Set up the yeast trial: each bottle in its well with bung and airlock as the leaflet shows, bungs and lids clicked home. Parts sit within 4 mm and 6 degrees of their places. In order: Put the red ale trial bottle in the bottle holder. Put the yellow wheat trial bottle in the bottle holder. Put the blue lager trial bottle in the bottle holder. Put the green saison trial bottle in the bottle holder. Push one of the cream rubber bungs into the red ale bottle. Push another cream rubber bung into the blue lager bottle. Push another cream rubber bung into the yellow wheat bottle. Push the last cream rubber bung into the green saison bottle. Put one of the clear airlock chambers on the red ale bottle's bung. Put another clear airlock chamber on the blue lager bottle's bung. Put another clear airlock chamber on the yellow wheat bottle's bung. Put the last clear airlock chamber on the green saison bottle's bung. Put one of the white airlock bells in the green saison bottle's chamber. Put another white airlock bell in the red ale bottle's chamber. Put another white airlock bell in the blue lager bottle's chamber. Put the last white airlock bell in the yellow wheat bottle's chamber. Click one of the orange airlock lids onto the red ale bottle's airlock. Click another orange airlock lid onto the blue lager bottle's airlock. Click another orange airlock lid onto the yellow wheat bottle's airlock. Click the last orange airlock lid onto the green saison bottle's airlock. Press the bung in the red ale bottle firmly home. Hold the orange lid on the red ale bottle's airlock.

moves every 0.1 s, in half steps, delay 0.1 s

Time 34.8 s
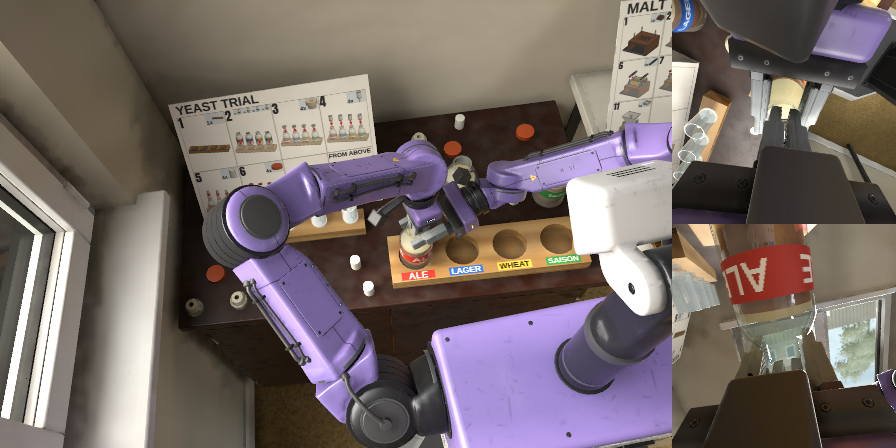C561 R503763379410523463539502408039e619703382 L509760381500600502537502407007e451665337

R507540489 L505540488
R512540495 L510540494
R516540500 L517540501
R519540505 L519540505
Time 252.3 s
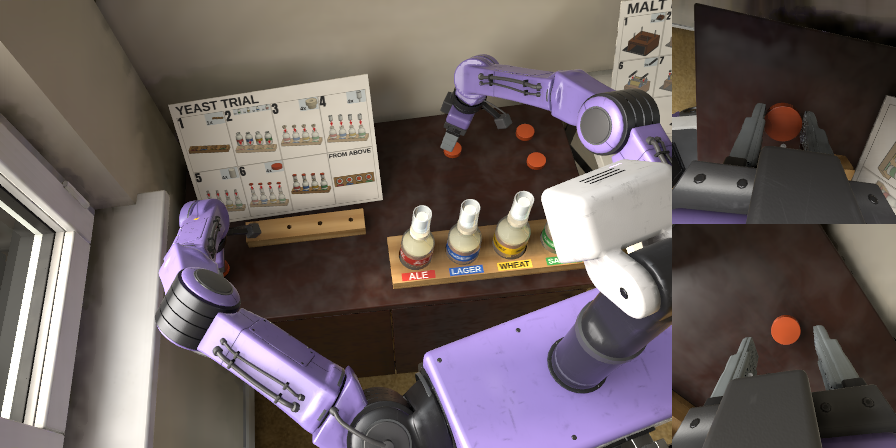C561 R534785453485599508544500590064e584692387 L402789377482598499492500600040e431684316

L609448502e531428497
L613446501e536430499
L616446502e541434499
L615446500e544438500
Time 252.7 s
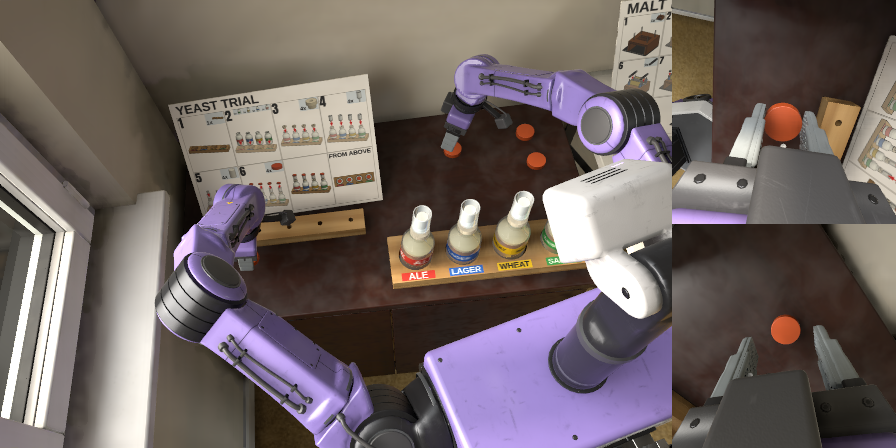C561 R534785453485599507544500590064e584692387 L425776378482598499492499600040e438668315

R500510500 L616446502499502498500e547442500
L615444503497516500500e543446495
L616444504497532500500e538452492
L615446503497546500500e532460489
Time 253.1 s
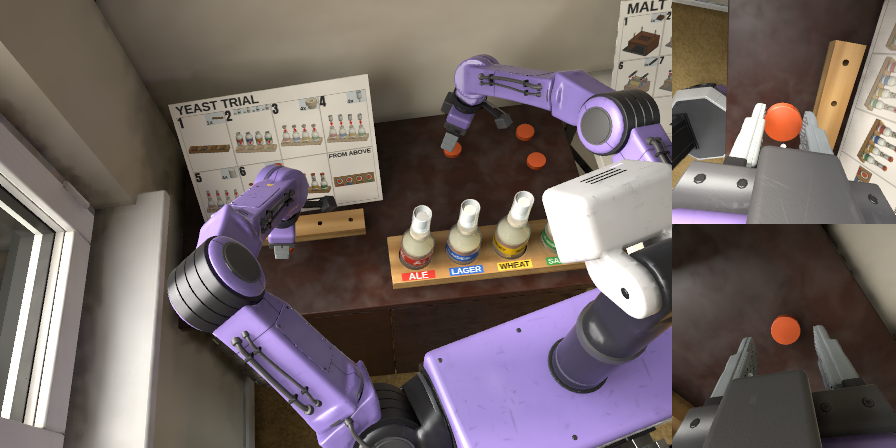C561 R534785453485599507544500590064e584692387 L446764379482598500501500600040e446658314

L616446504498556501500e528466487
L616446504498564501500e525472487
L616444504497568503500e522476489
L616446504497570503500e520480493
